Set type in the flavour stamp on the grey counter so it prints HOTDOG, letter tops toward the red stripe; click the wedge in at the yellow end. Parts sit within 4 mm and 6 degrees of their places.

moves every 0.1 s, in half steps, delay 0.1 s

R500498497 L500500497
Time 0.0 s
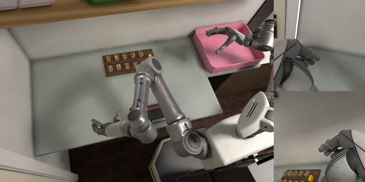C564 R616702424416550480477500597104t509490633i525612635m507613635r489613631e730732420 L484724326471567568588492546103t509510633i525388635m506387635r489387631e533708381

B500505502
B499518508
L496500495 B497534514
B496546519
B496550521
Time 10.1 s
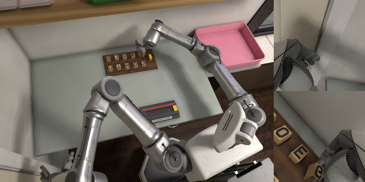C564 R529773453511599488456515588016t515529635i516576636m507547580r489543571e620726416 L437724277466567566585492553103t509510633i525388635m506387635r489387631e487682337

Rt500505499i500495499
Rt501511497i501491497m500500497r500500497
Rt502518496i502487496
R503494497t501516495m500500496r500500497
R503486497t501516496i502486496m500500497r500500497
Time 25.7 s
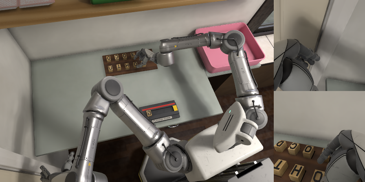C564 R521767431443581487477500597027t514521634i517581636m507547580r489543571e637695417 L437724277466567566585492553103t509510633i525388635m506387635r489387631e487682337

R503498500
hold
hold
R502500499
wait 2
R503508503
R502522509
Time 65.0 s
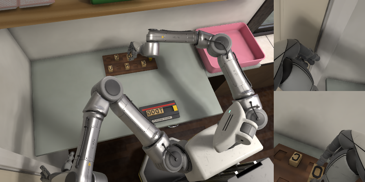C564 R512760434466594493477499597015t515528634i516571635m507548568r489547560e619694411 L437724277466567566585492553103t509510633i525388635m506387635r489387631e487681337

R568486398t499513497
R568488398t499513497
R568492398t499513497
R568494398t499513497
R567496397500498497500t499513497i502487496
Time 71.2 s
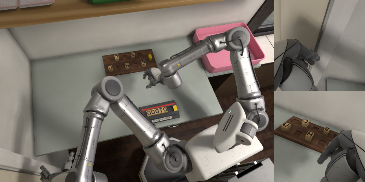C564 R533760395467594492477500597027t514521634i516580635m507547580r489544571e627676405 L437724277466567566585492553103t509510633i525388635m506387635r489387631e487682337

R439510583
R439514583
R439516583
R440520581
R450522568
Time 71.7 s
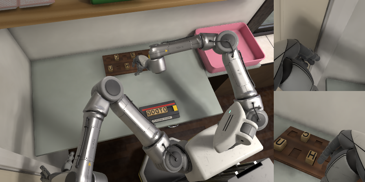C564 R517763416468594492477501597027t514521634i516580635m507547580r489544571e621687409 L437724277466567566585492553103t509510633i525388635m506387635r489387631e487682337

R462522551
R479514528
hold
R502500499
hold
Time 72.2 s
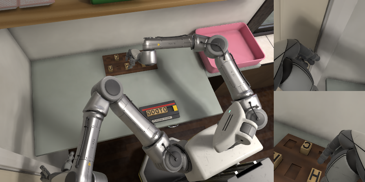C564 R508767428467594492477500597027t514521634i516580635m507547580r489544571e615695409 L437724277466567566585492553103t509510633i525388635m506387635r489387631e487681337

hold
R500510503
R498522507
R500528506e486518499
R501528502t500501500
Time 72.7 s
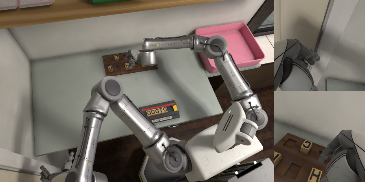C564 R507769429467594492477500597027t514521634i516580635m507547580r489544571e614697409 L437724277466567566585492553103t509510633i525388635m506387635r489387631e487682337

R503518497t501504500i500496500
R504510499
Rt501504500i500496500
Rt501503500i500496500
R502498499t501503500i500496500
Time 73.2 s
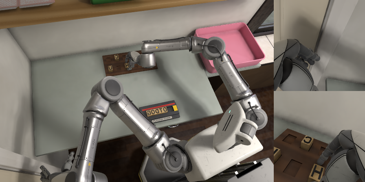C564 R507774429467594492477500597021t514524634i517577635m507547580r489544571e613699409 L437724277466567566585492553103t509510633i525388635m506387635r489387631e487682337

Rt501503500i500496500
Rt501503500i500495500
Rt500499500i499500500
R503490497t500504499i500495499r500500499
R503480497t500510498i501490497m500500497r500500497
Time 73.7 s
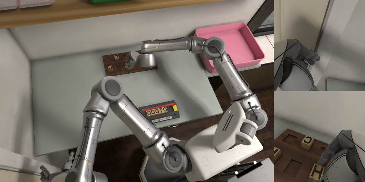C564 R507774429467594492477500597017t515527634i516573635m507547580r489544571e613699409 L437724277466567566585492553103t509510633i525388635m506387635r489387631e487682337

R503460497t501514497i502486496
R504440499t501513497m500500496r500500497
R504448499t501514497i502487497m500500497r500500497
R502474499t501514497m500500497r500500497
R502496499t501514497m500500497r500500497
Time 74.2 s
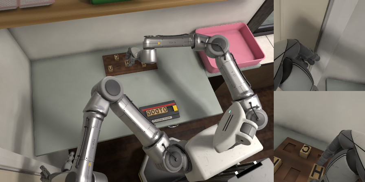C564 R507764429467594493477500597015t515528634i516571635m507548575r489544566e615694408 L438724277466567566585492553103t509510633i525388635m506387635r489387631e487682337

Rt501514497m500500497r500501497
Rt501514497m500500497r500501497
Rt501513497m500500497r500501497
R504496499t501513497m500500497
R506496500t501513497m500501497r500501498
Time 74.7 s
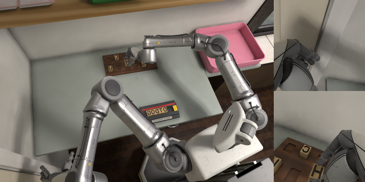C564 R507764429467594493477500597015t515528634i516571635m507548570r489545562e615694408 L437724277466567566585492553103t509510633i525388635m506387635r489387631e487682337

R504496499t501513497
Rt500513497r499502499
Rt500513497
Rt500513497
R509494492t500513497
R525486474t500513497
R544476453t500513497
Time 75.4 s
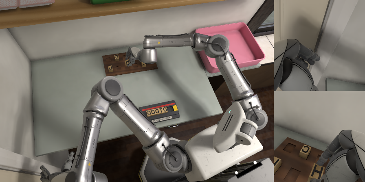C564 R508763428466594492477500597015t515528634i516571635m507549568r488547560e617692409 L437724277466567566585492553103t509510633i525388635m506387635r489387631e487682337

R561474430t500513497
R574476417t500513497
R577482412t500513497
R577486412t500513496
R577490409t500513496e532458489
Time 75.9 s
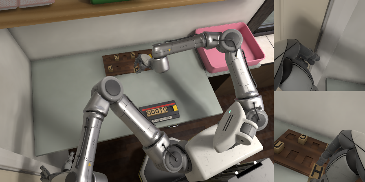C564 R525758410465594493478499597015t515528634i516571635m507549568r488547560e628680408 L438724277466567566585492553103t509510633i525388635m506387635r489387631e487682337

R577492409497498497500t500513497e528458487
R577496409t500513497
R579498410t500513497
R579502410t500514497
R579504410t500514497
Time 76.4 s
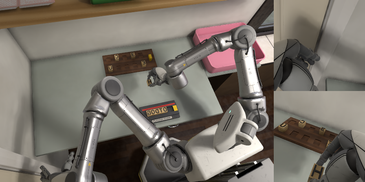C564 R544757387466594492477500597015t515528634i516571635m507549568r488547560e634670404 L437724277466567566585492553103t509510633i525388635m506387635r489387631e487682337

R577506409t500513497e495474478
R577510409500498497500t500513497e484474474
R576514410t500513497e470478473
R571518417t500513497e458486475
R558522433t500513497e454496479
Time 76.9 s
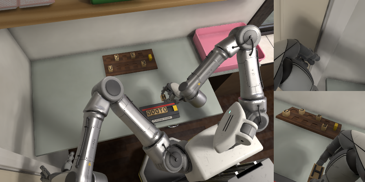C564 R563760365466594492476499597015t515528634i516571635m507549568r488547560e628664398 L437724277466567566585492553103t509510633i525388635m506387635r489387631e487682337

R541520452t500513497e459502485
R522510476t500513497e478502492
R509502492t500513497
Rt500513497
Rt500513497
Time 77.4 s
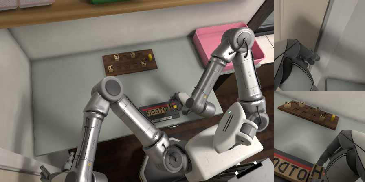C564 R570763357467594492476500597015t515528634i516571635m507549568r488547560e623664395 L437724277466567566585492553103t509510633i525388635m506387635r489387631e487682337

Rt500513497
Rt500513497
R500500497t500513497
Rt500513497
R502500499t499513497
Rt499513497
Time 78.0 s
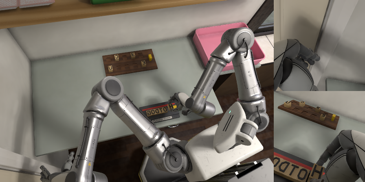C564 R570763357467594492476500597015t515528634i516571635m507549568r488547560e622664395 L437724277466567566585492553103t509510633i525388635m506387635r489387631e487682337

Rt499513497
R503500497t499514497
R502512499t499514497
R500528497t499514496
R499532498t499513496
R499526498t499513496
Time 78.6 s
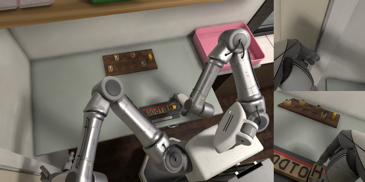C564 R569767357467594492476500597015t515528634i516571635m507549568r488547560e618668396 L437724277466567566585492553103t509510633i525388635m506387635r489387631e487682337

R502518499t499513497i502486496
R500514497t499513497
R500510497t499513497
R502508499t499514497i502487496
Rt499514497
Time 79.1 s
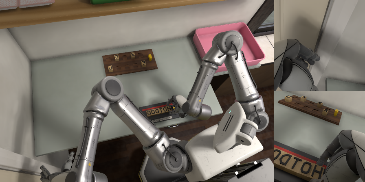C564 R569771357467594492476500597015t515528634i517571635m507549568r488547560e614671396 L437724277466567566585492553103t509510633i525388635m506387635r489387631e487682337

Rt499514497
Rt499514497
Rt499514497
Rt499512497i501489497
R502498499t500505499i501495499
R502498499502500499500t500499500i501500500
Ri500501500
Rt500499500
Ri500501500
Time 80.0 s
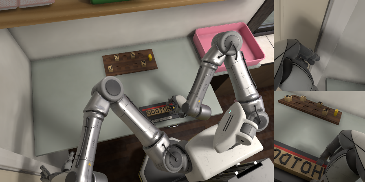C564 R569771357468594492476500597018t515526634i517573635m507549568r488547560e614671396 L437724277466567566585492553103t509510633i525388635m506387635r489387631e487682337

Rt500498500i500502500
R502494499t499494500i500507500m500499502r500499502
R502484499m500499506r500499505
R503470497t500497500m499499506r500499506
R503460500m499500507r500499506e539468496
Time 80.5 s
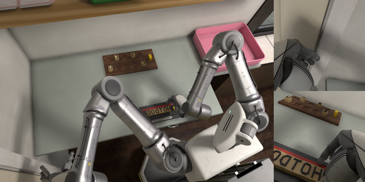C564 R569769357468594493476500597026t514521634i517579635m507547572r488546564e615670396 L437724277466567566585492553103t509510633i525388635m506387635r489387631e487682337

R495458528m499500506r501499505e564472511
R486464561499500498500m500500505r501498504e588486530
R479472590500500497500r501498503
R477480600502500496500m500500502r500499502
R474486603502502496500
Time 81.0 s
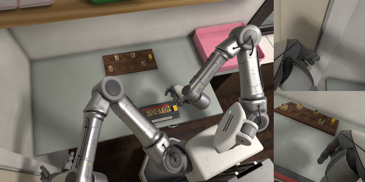C564 R565761373470595493476500597026t514521634i517580635m507547580r490543571e636666402 L438724277466567566585492552103t509510633i525388635m506387635r489387631e487682337

R474488603502502496500
R474490603502500496500e546520521
R476494602502500496500e535518517
R476496602502502496500e523522518
R475500604502502496500e514528520
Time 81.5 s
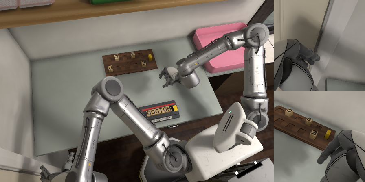C564 R558759397474596493476501597026t514521634i517580635m506547580r489544571e646670406 L437724277466567566585492553103t509510633i525388635m506387635r489387631e487682337

R474502603502500496500e505530519
R474504603502500496500e500532518
R474506603505502496500e491534518
R474512603503502497500e484536519
R473516601503500497500
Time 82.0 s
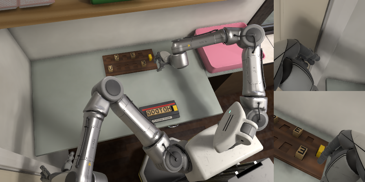C564 R551760424479598495477501597026t514521634i517580635m506547580r489544571e648677411 L437724277466567566585492553103t509510633i525388635m506387635r489387631e487682337

R473516598502500496500
R479520583503502497500
R485522563503502497500
R491514533
R496506511
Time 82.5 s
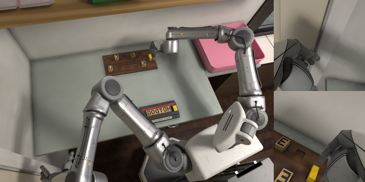C564 R545765446483598495478501597026t514521634i517580635m506547580r489544571e643686415 L437724277466567566585492553103t509510633i525388635m506387635r489387631e487682337

hold
hold
R501512504
R501524510
R502530509
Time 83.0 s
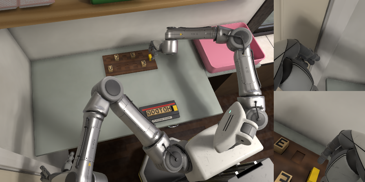C564 R545767447483598496478500597026t514521634i517580635m506547580r489544571e642688415 L437724277466567566585492553103t509510633i525388635m506387635r489387631e487682337

R503526503t500502500i499499500
R503516497t501505500i500496500
R502508496i500495500
Rt501504500i500495500
Rt501504500i500495500
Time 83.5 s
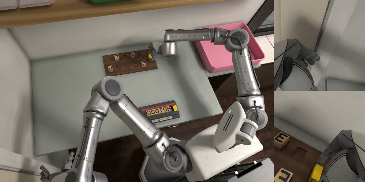C564 R544773447483598496478500597020t514525634i517577635m506547580r489544571e640691416 L437724277466567566585492553103t509510633i525388635m506387635r489387631e487682337

Ri500495500
Rt501503500i500495500
Ri500496499
Rt501512497i501488497m500500498r500500498
R504490499t502521494i503480494m500500496r500500497
R504478499t502524492i503478492r500500497
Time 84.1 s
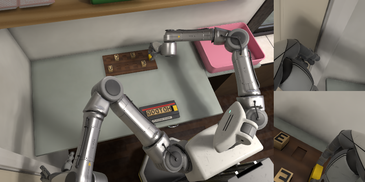C564 R544773448483598496478500597015t515528634i517572635m507547579r489544570e641691416 L437724277466567566585492553103t509510633i525388635m506387635r489387631e487682337

R502454499t502524492i503477492m500500497r500500497
R502438499t502524493m500500497r500500497
R504452499t502524493m500500497r500500497
Rt502524492m500500497r500500497
Rt502524492m500500497r500501497
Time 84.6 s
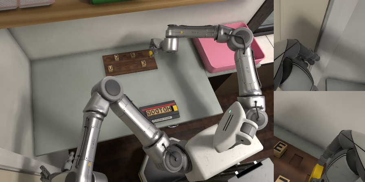C564 R545763447483598496478500598014t515529634i516571635m507547574r489544565e643686415 L437724277466567566585492553103t509510633i525388635m506387635r489387631e487682337

Rt502524492m500500497r500501497
R502498499t502524492m500500497r500501497
Rt502524492m500500497r500501498
Rt502524492m500501498
R503496500t501524492i504477492m500501498r500502499
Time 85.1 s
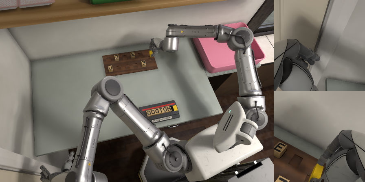C564 R545763448483598496478500597014t515530634i516572635m507547569r489545561e642687415 L437724277466567566585492553103t509510633i525388635m506387635r489387631e487682337

Rt501523492
Rt501524492
R503498497t501524493
Rt501524493
R507492486t501524492
R513484463t501524492
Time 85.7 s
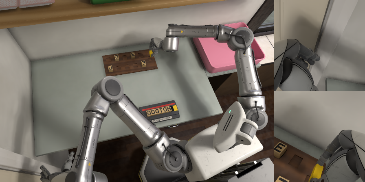C564 R545762448483598496478500597014t515529634i516571635m507548567r489547560e643686415 L437724277466567566585492553103t509510633i525388635m506387635r489387631e487682337

R523476434t501524492e515466487
R532476411t501524492e519456482
R535478395500498500500t501524492e519456479
R538484390t501524492e515460480
R538488390t501524492
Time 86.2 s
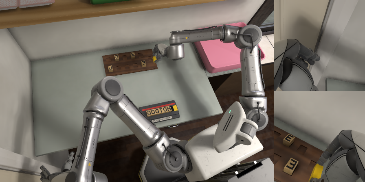C564 R550758430482598497477499597014t515529634i516571635m507548567r489547560e647677411 L437724277466567566585492553103t509510633i525388635m506387635r489387631e487682337

R538490390t501524492
R537494388t501524492
R537496388499498498500t501524492
R537500388t501524492e481468474
R538502390t501524492
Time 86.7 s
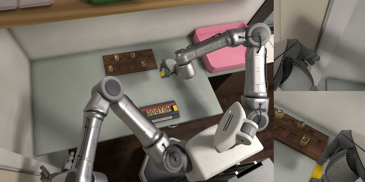C564 R559756403482598497477499597014t515530634i516571635m507548567r489547560e648668406 L437724277466567566585492553103t509510633i525388635m506387635r489387631e487682337

R538504390t501524492
R538508387t501524492
R537512388499498498500t501524492e440476466
R537516388t501524492e428476458
R534518401t500524492e424484459
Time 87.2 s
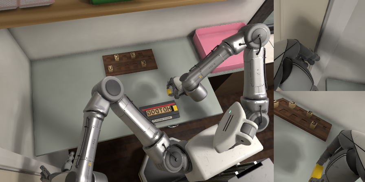C564 R568757375481598497476499597014t515530634i516571635m507548567r489547560e638661398 L437724277466567566585492553103t509510633i525388635m506387635r489387631e487682337

R527520420t500524492e430494467
R518518451t500524492
R512510477t500524492
Rt500524492
Rt500524492
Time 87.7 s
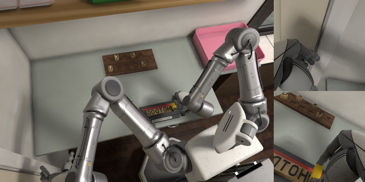C564 R574762358482598496476499597014t515529634i516571635m507548567r489547560e623658390 L437724277466567566585492553103t509510633i525388635m506387635r489387631e487682338

Rt500524492
R500508497t500524492
R500524497t500524492
R502532499t500524492
R503528500t500523492
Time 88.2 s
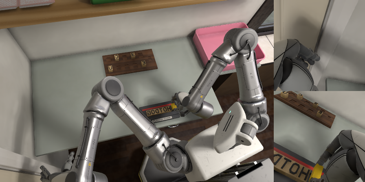C564 R574765358482598496476500597014t515529634i516571635m507548567r489547560e619661391 L437724277466567566585492553103t509510633i525388635m506387635r489387631e487682337

R504520499t500523492
R503516497t500524493
R503512497t500524493
Rt500524493
Rt500524492
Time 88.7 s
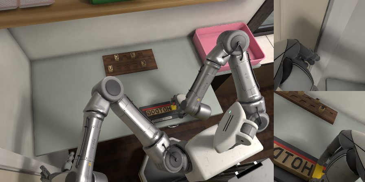C564 R574770358482598496476500597014t515529634i516571635m507548567r489547560e616664391 L437724277466567566585492553103t509510633i525388635m506387635r489387631e487682337

Rt500524492
Rt500524492
Rt500524492
Rt499524492
R503500500t499524492
Rt499524492
Rt499524492
Rt499524492
Rt499524492
Rt499524492
R502500499t499524492
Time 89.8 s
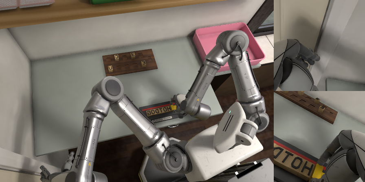C564 R574770358482598496476500597014t515529634i516571635m507548567r489547560e616664391 L437724277466567566585492553103t509510633i525388635m506387635r489387631e487682337

R502502499t499524492
R502506499t499524492
R503510500t499523492
R503514500t499523493
R504516499t499523493
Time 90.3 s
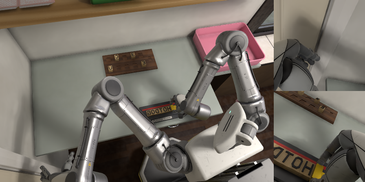C564 R574770358482598496476499597014t515529633i516571635m507548567r489547560e615665392 L437724277466567566585492553103t509510633i525388635m506387635r489387631e487682337

R503518497t499524493
R502518499t502524493
Rt502524493
Rt502524493
R502508499t502524493
R502504499t502524493
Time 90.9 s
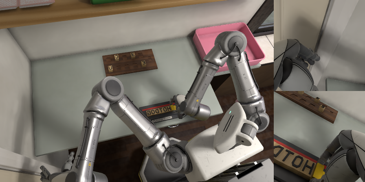C564 R574771358482598496476499597014t515529634i517571635m507548567r489547560e614666392 L438724277466567566585492553103t509510633i525388635m506387635r489387631e487682338

R502500499t502524493
R503498497t502524493
Rt502524493
Rt502524493
Rt502524493
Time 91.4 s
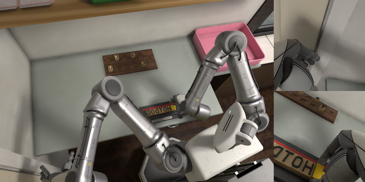C564 R574771358482598496476499597014t515529634i516571635m507548567r489547560e615665391 L437724277466567566585492553103t509510633i525388635m506387635r489387631e487682337

Rt502524493
Rt502524493
R502498499t502524493
R502496499t502524493
Rt502524493
Rt502524493
Rt502524492
Rt502524492
Rt502518495i503483495
R502496499502500499500t501506499i501494499
Rt500499500i500501500e500492494
R502496499
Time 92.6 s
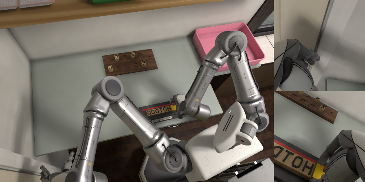C564 R574771358483598497476499597016t515528634i516572635m507548567r489547560e615664391 L437724277466567566585492553103t509510633i525388635m506387635r489387631e487682337

hold
Rt500500499i500501500
R504498499t500498500i500502500
R504492499t499493500i500507500m500499504r500499503
R502482499t499493500m500499506r500497506
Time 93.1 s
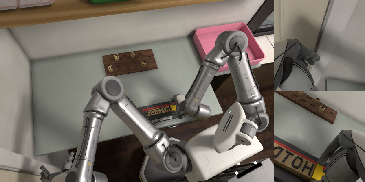C564 R574770358483598497476499597019t514526634i516575635m507548568r489547560e615664390 L437724277466567566585492553103t509510633i525388635m506387635r489387631e487682337

R502468499t499496500m500500508r500497507
R503454497499500498500m500500507r500498507
R503432485493500501500m500500506
R502412472488500502500r500500503
R502398462486500502500m500500502e583458493
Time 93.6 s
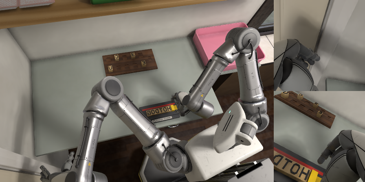C564 R574758356483598494476502597027t514520634i516580635m507547578r489543570e624658390 L437724277466567566585492553103t509510633i525388635m506387635r489387631e487682337

R501396460484500500500m500500501r500500501e580464493
R500410466484500500500
R501432473487502500500
R501462486
R503486495497500500500
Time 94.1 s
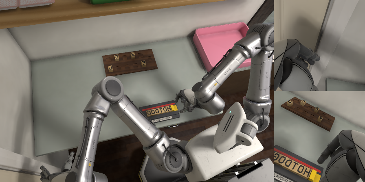C564 R573736347482597483477512596027t514520634i516581635m507547580r489543571e641650388 L437724277466567566585492553103t509510633i525388635m506387635r489387631e487682337

hold
hold
hold
R502498499
hold
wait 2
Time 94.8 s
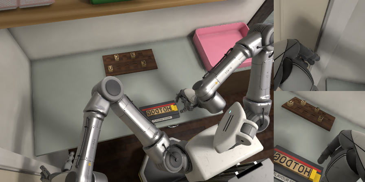C564 R573736347483597483476513596027t514520634i516581635m507547580r489543571e642650388 L437724277466567566585492553103t509510633i525388635m506387635r489387631e487682337

hold
hold
hold
hold
hold
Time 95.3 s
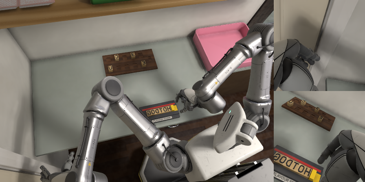C564 R573736347483597483476513596027t514520634i516581635m507547580r489543571e642650388 L437724277466567566585492553103t509510633i525388635m506387635r489387631e487682337

hold
hold
hold
hold
hold
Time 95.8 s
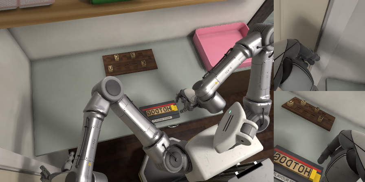C564 R573736347483597483476513596027t514520634i516581635m507547580r489543571e642650388 L437724277466567566585492553103t509510633i525388635m506387635r489387631e487682337

done
